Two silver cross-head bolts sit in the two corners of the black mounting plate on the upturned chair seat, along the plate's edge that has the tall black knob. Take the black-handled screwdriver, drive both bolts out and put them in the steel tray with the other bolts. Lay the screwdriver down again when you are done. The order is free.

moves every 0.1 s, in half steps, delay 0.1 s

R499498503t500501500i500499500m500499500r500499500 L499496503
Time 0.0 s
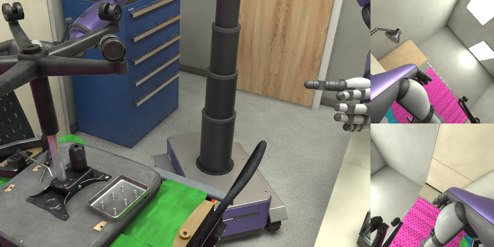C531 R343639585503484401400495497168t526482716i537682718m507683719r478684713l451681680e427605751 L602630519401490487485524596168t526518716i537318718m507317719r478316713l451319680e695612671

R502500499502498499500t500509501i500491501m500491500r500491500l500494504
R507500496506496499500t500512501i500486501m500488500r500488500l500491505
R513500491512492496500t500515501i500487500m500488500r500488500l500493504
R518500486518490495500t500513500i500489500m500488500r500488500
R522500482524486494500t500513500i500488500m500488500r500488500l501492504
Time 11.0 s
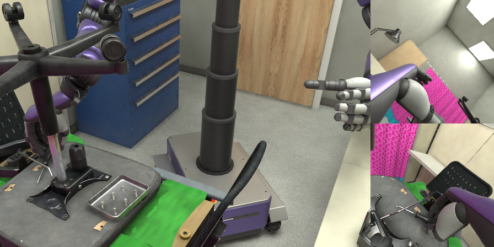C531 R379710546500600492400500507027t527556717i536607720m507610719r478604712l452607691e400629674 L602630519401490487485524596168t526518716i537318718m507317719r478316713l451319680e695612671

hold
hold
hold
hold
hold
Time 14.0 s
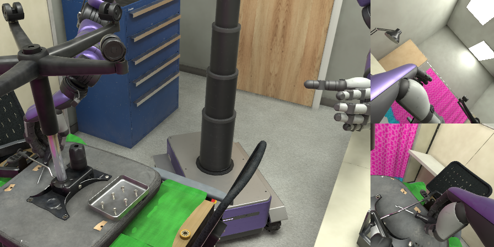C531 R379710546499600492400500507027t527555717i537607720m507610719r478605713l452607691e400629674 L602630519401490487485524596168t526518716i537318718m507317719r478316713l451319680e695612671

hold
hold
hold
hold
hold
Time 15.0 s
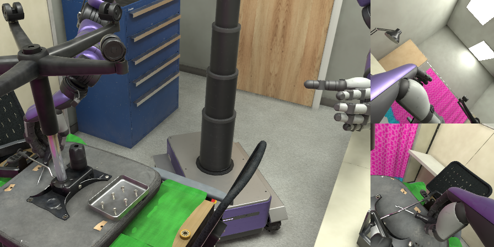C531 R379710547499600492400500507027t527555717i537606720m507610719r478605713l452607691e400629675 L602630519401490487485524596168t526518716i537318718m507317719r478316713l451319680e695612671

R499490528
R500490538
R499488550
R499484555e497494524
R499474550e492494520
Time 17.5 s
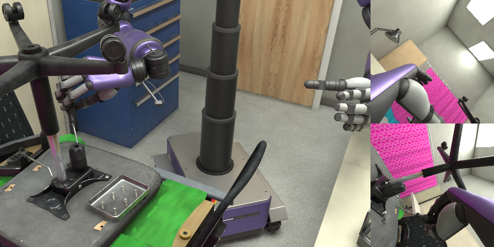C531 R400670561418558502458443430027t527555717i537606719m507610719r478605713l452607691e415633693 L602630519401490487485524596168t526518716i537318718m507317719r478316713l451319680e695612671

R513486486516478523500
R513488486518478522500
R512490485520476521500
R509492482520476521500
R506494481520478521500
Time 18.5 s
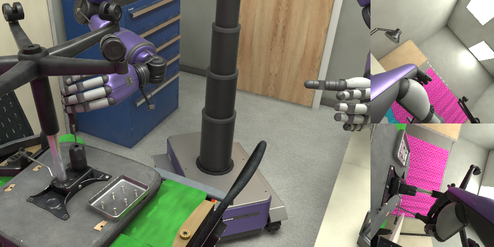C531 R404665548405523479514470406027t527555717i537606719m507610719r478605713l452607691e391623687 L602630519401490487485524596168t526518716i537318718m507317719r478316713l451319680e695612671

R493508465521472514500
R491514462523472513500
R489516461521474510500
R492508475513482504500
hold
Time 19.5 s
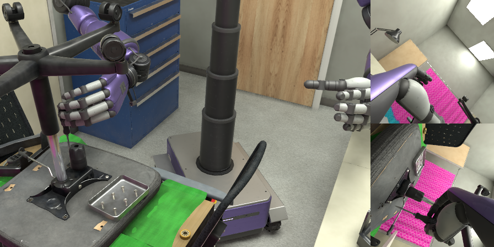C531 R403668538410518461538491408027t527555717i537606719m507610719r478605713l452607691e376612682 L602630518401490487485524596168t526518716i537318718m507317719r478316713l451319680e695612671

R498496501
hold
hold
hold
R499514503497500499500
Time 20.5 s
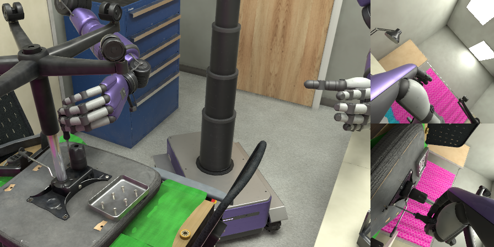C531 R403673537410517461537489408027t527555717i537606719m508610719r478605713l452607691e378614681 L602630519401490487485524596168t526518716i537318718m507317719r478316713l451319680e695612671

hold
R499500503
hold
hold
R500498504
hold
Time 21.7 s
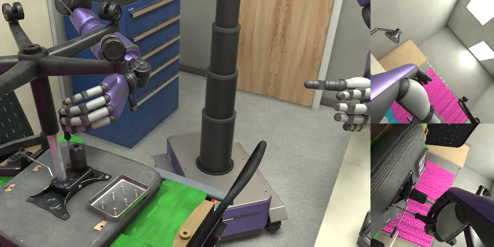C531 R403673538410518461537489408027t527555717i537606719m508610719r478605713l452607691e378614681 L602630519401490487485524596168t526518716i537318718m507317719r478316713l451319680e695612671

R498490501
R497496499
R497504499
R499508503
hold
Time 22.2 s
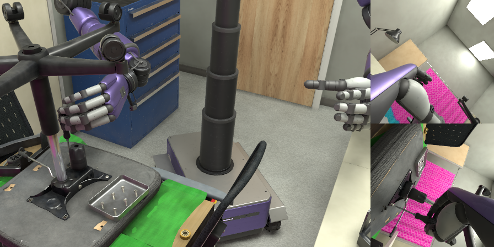C531 R402673537410518461537489408027t527555717i537606719m508610719r478605713l452607691e378614681 L602630519401490487485524596168t526518716i537318718m507317719r478316713l451319680e695612671

R499500503
hold
hold
hold
hold
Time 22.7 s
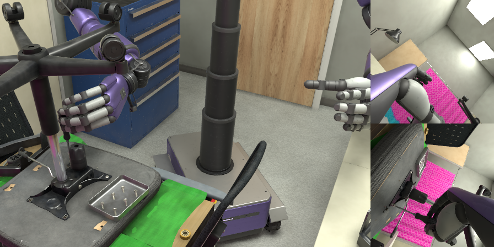C531 R402673537410518461537489408027t527555717i537606719m508610719r478605713l452607691e378614681 L602630519401490487485524596168t526518716i537318718m507317719r478316713l451319680e695612671

R499494503
R499490503
R501492502
hold
R501504502
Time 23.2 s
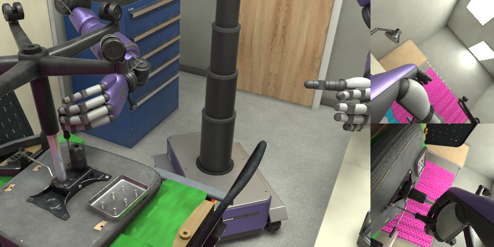C531 R403672537410518461537489408027t527555717i537606719m508610719r478605713l452607691e378614681 L602630519401490487485524596168t526518716i537318718m507317719r478316713l451319680e695612671

R499508503
hold
hold
hold
R499504503
R501508502
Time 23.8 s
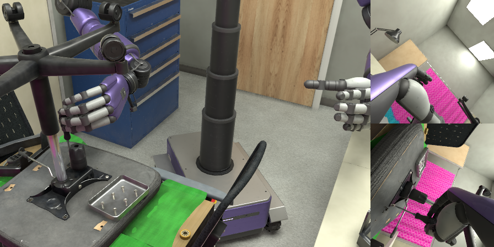C531 R403673537410518461537489408027t526555717i537606719m508610719r478605713l452607691e379614681 L602630519401490487485524596168t526518716i537318718m507317719r478316713l451319680e695612671

R501506502
hold
hold
R497492504
R497484504
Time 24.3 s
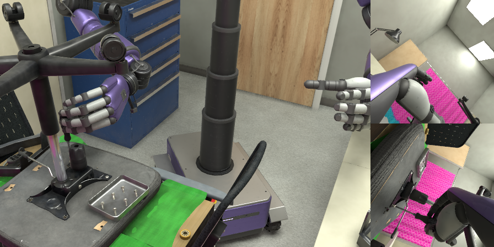C531 R403674537410518461537489408027t526555717i537606719m508610719r478605713l452607691e379614681 L602630519401490487485524596168t526518716i537318718m507317719r478316713l451319680e695612671

R499484503
hold
R501502502
R498508501
R499506503
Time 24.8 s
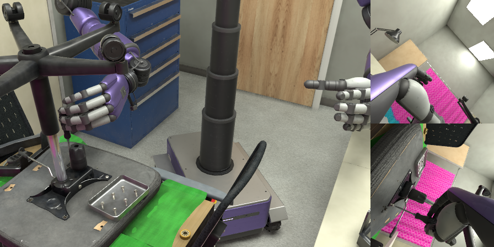C531 R403673537410518461537489408027t526555717i537606719m508610719r478605713l452607691e379614681 L602630519401490487485524596168t526518716i537318718m507317719r478316713l451319680e695612671

hold
hold
hold
R498504501
R498508501
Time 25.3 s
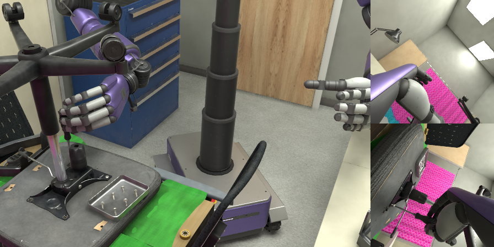C531 R403674537410518461537489408027t526555717i537606719m508610719r478605713l452607691e379614681 L602630519401490487485524596168t526518716i537318718m507317719r478316713l451319680e695612671

R498506501
hold
R497504504t499527492m500494498r501494497
hold
R498502505
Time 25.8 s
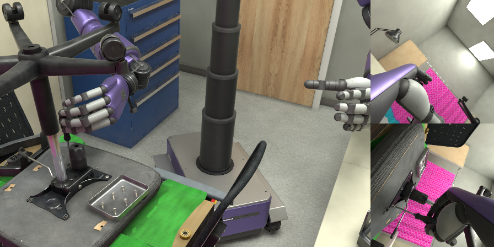C531 R403674537410518461537489408027t525555717i537606719m508610719r478605712l452607691e379615681 L602630519401490487485524596168t526518716i537318718m507317719r478316713l451319680e695612671

R500494504
R497486504r501495498
R496486502e502506479
hold
R500502500
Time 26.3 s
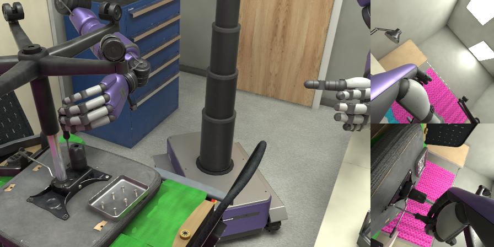C531 R403672537410518461538489408027t526555717i537606719m508610719r479605712l452607691e378613681 L602630519401490487485524596168t526518716i537318718m507317719r478316713l451319680e695612671

R500506500
R499506503
hold
hold
hold
R499502503
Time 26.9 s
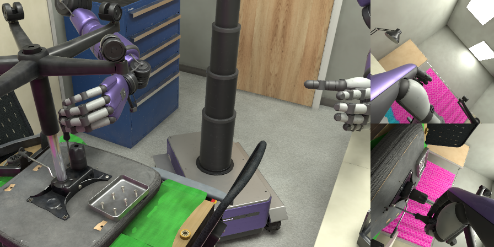C531 R403674537410518461537489408027t526555717i537606719m508610719r479605712l452607691e378614681 L602630519401490487485524596168t526518716i537318718m507317719r478316713l451319680e695612671

R499506503
R501506502
Rt500527492r500496499
hold
hold
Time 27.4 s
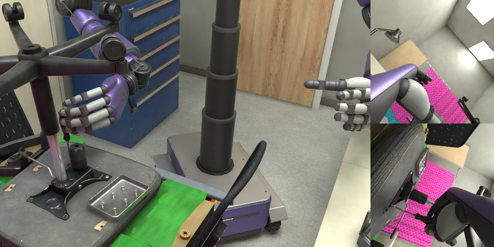C531 R403674537410517461537489408027t525555717i537606719m508610719r478606712l452607691e379615680 L602630519401490487485524596168t526518716i537318718m507317719r478316713l451319680e695612671

R497494504
R498486505
R500486504
hold
R499502503
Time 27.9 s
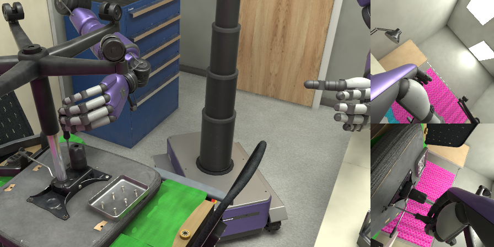C531 R403672537410518461538489408027t526555717i537606719m508610719r478605712l452607691e378614681 L602630519401490487485524596168t526518716i537318718m507317719r478316713l451319680e695612671

R499508503
R499506503
Rt501527491r501495498
hold
hold
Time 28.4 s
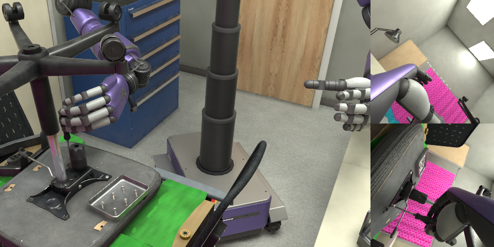C531 R403673537410518461537489408027t526555717i537606719m508610719r478605712l452607691e379614681 L602630519401490487485524596168t526518716i537318718m507317719r478316713l451319680e695612671

R499504503
R499508503
R499506503
hold
hold
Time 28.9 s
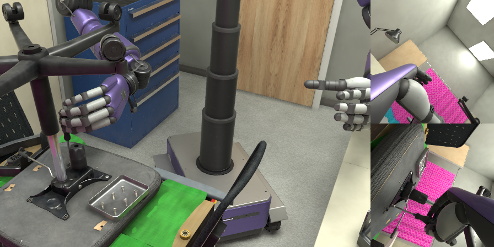C531 R403674537410518461537489408027t526555717i537606719m508610719r478605712l452607691e379615681 L602630519401490487485524596168t526518716i537318718m507317719r478316713l451319680e695612671

R497494504
R497486504
R499486503
hold
R499502503
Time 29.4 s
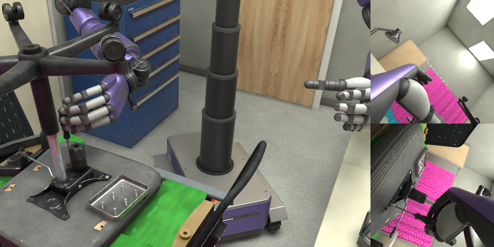C531 R403672537410518461538489408027t526555717i537606719m508610719r478605712l452607691e378614681 L602630519401490487485524596168t526518716i537318718m507317719r478316713l451319680e695612671

R498508501
hold
R499500503
hold
hold
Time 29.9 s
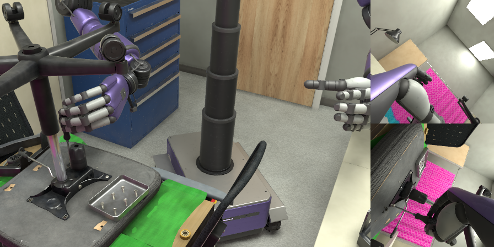C531 R403673537410518461537489408027t526555717i537606719m508610719r478605712l452607691e379614681 L602630519401490487485524596168t526518716i537318718m507317719r478316713l451319680e695612671

R499504503t502527492i499482494r500497499
R499508503
R499506503
hold
hold
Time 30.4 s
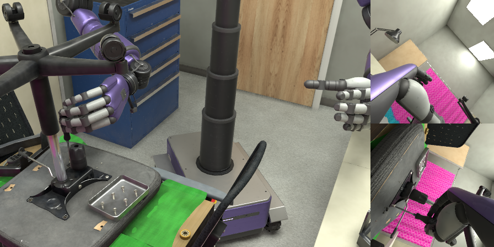C531 R403674537410518461537489408027t526555717i537606719m508610719r478605712l452607691e379615681 L602630519401490487485524596168t526518716i537318718m507317719r478316713l451319680e695612671

R499494503
R499486503
R499486503
hold
R499502503
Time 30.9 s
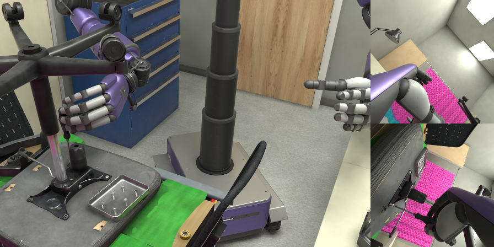C531 R403672537410518461538489408027t526555717i537606719m508610719r478605712l452607691e378614681 L602630519401490487485524596168t526518716i537318718m507317719r478316713l451319680e695612671

R498508501e510512477
hold
R499500503
hold
hold
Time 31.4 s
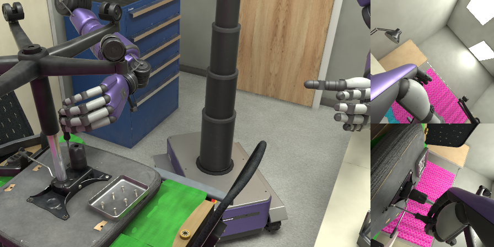C531 R403673537410518461537489408027t526555717i537606719m508610719r478605712l452607691e378614681 L602630519401490487485524596168t526518716i537318718m507317719r478316713l451319680e695612671

R498504501
R498508501
R499506503
hold
hold
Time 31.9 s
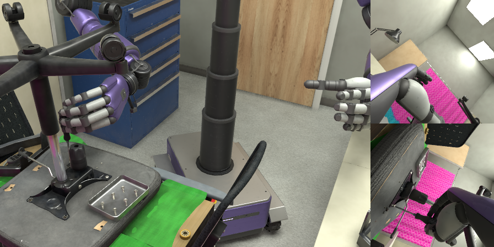C531 R403674537410518461537489408027t526555717i537606719m508610719r478605712l452607691e379614680 L602630519401490487485524596168t526518716i537318718m507317719r478316713l451319680e695612671

hold
R497494504
R497486504
R498486501500506500500
R502492499500510500500
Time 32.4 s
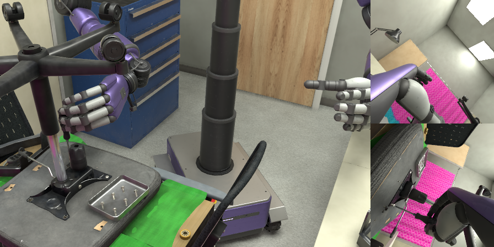C531 R402672537409518462536489407027t526555717i537606719m508610719r478605712l452607691e379614681 L602630519401490487485524596168t526518716i537318718m507317719r478316713l451319680e695612671

hold
hold
R497502504
R497508504
hold
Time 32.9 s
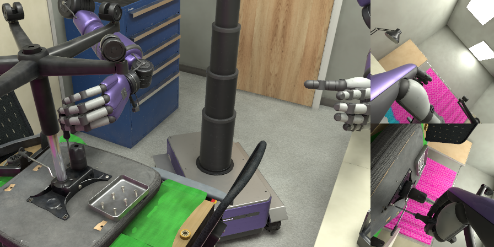C531 R403673537408518465533489406027t526555717i537606719m508610719r478605712l452607691e381616680 L602630519401490487485524596168t526518716i537318718m507317719r478316713l451319680e695612671

hold
hold
R499498503
hold
R500504500
R498508501
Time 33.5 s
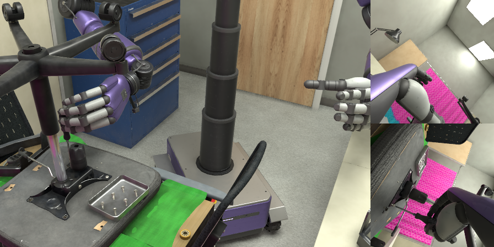C531 R403673537408518465534489406027t526555717i537606719m508610719r478605712l452607691e382617680 L602630519401490487485524596168t526518716i537318718m507317719r478316713l451319680e695612671

R499506503
hold
hold
hold
R499494503
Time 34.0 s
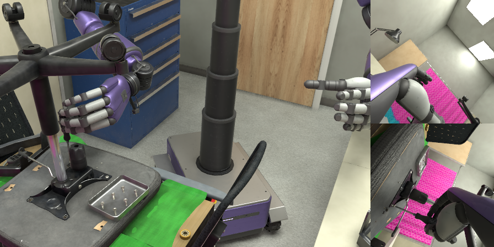C531 R403674537408518465533489406027t526555717i537606719m508610719r478605712l452607691e382617680 L602630519401490487485524596168t526518716i537318718m507317719r478316713l451319680e695612671

R500486504
R500486504
R500494504
R500502504
R499508503
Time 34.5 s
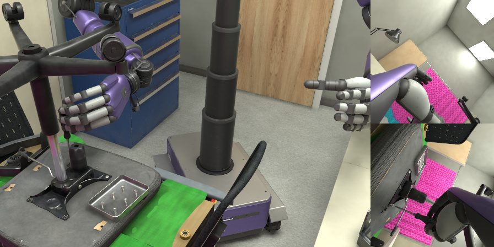C531 R403672537408518465534489406027t526555717i537606719m508610719r478605712l452607691e381616681 L602630519401490487485524596168t526518716i537318718m507317719r478316713l451319680e695612671

hold
hold
hold
R500504504
R500508504
hold
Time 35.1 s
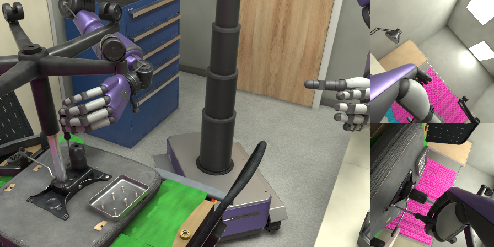C531 R403674537408518465533489406027t526555717i537606719m508610719r478605712l452607691e382617681 L602630519401490487485524596168t526518716i537318718m507317719r478316713l451319680e695612671

hold
hold
R499494503
R499484503
R498486505500490500500
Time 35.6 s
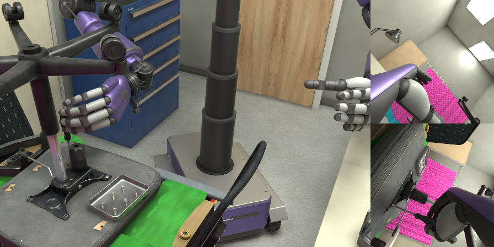C531 R403673537408518465534489406027t526555717i537606719m508610719r478605712l452607691e382617681 L602630519401490487485524596168t526518716i537318718m507317719r478316713l451319680e695612671

R496492509500478500500e451460487
R493498513500472500500e435444487
R491500509498472501500i499481493r501497499
R496500505498484501500
R497500504500496500500
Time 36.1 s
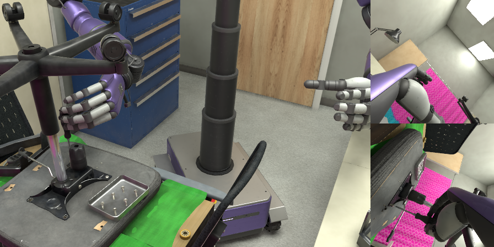C531 R403672538417518447552489415027t526555717i537606719m508610719r478605712l452607691e366602681 L602630519401490488485524596168t526518716i537318718m507317719r478316713l451319680e695612671

R501502502
R499506503
hold
hold
hold
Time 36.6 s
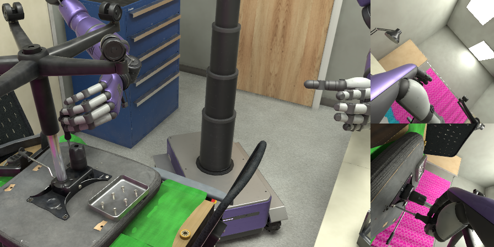C531 R403673538417518447552489415027t526555717i537606719m508610719r479605712l452607691e367603681 L602630519401490487485524596168t526518716i537318718m507317719r478316713l451319680e695612671

hold
hold
hold
R498498501
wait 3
R499504503
R499508503
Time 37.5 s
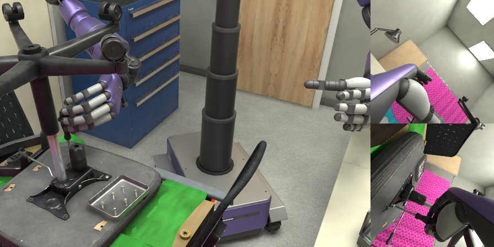C531 R403673538417518447552489415027t526555717i537606719m508610719r479605712l452607691e367603681 L602630519401490487485524596168t526518716i537318718m507317719r478316713l451319680e695612671

R499508503
hold
hold
R495502507500484500500
R492506511500468500500
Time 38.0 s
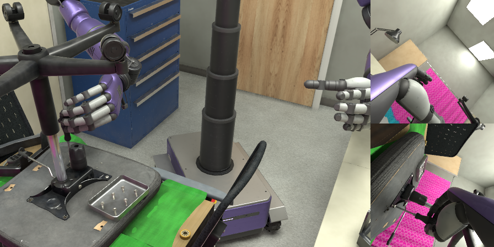C531 R403674537418518446553489416027t526555717i537606719m508610719r479605712l452607691e366601681 L602630519401490487485524596168t526518716i537318718m507317719r478316713l451319680e695612671

R487506514500462500500
R487504514500464500500
R488504511500464500500
R488504511501464502500e452426442
R485504510501466502500t504528492
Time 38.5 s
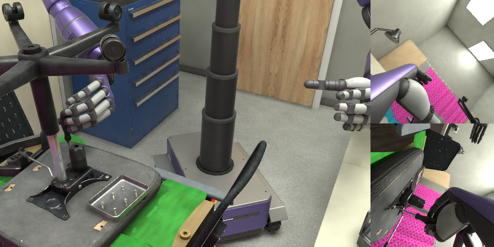C531 R403674538441518421578488439027t526555717i537606719m508610719r479606712l452607691e347576672 L602630519401490488485524596168t526518716i537318718m507317719r478316713l451319680e695612671

R486504507503466501500
R486506507503466501500
R485506506501466502500
R483506506501468502500
R485504506501470502500
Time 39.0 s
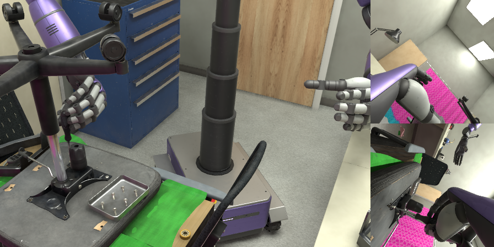C531 R402674539472517406595489470027t526555717i537605719m508610719r479606712l452607691e339557655 L602630519401490487485524596168t526518716i537318718m507317719r478316713l451319680e695612671

R488506504503482501500
hold
hold
hold
R498492505
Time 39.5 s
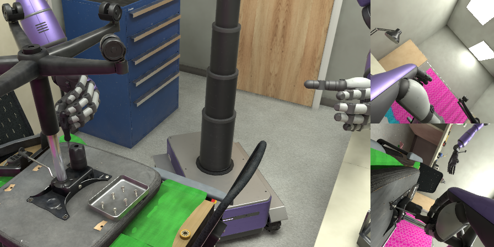C531 R402674539484518403598489482027t526555717i537606719m508610719r479605712l452607691e339553651 L602630519401490487485524596168t526518716i537318718m507317719r478316713l451319680e695612671

R498482505500504500500
R504482500500516500500
R512490496500530500500
R514496497498538501500
R512498501497538499500
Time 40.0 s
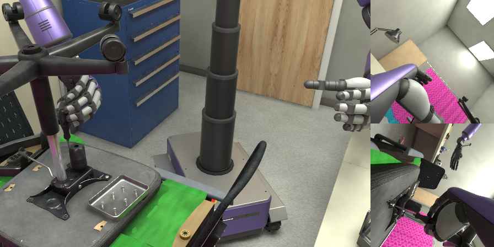C531 R402672538468518407594490466027t527555718i537606719m508609719r479605712l452607691e340558658 L602630519401490487485524596168t526518716i537318718m507317719r478316713l451319680e695612671

R512498501499536498500
R512496498501536497500
R513494495499534498500
R512496496499534498500
R511496494499534498500
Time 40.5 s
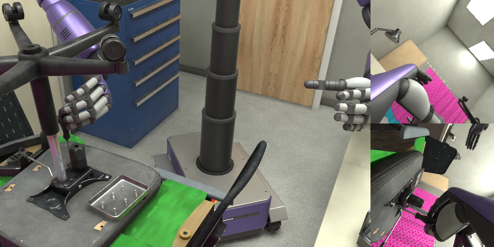C531 R402672538437517424575490435027t527555718i537606719m508609719r479605712l452607691e351583676 L602630519401490487485524596168t526518716i537318718m507317719r478316713l451319680e695612671

R510498493499534498500e571602515
R510498493499534498500e576600503
R510498493499534498500
R510496493499534498500
R509496491499536498500
